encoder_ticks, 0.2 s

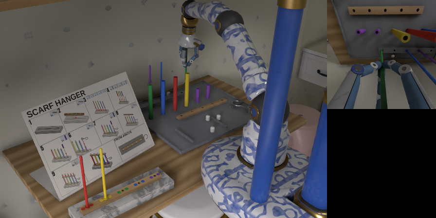R joints 18 53 3 48 -3 74 -76, 672 -185 181, 9 -3 -100, 50 87 2, 4, tips 0 -9 146, 9 6 147, -9 5 146. Torso joints 586. Base. Camera -531 822 834, 70 -51 -49, -59 -81 0
2253,2654,2081,2592,2018,2886,1187,4,0,-9,146,9,6,147,-9,5,146,586,0,0,2048

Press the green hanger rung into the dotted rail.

2272,2528,2084,2772,2021,2836,1176,0,0,-3,143,0,0,141,-1,0,141,586,0,0,2048
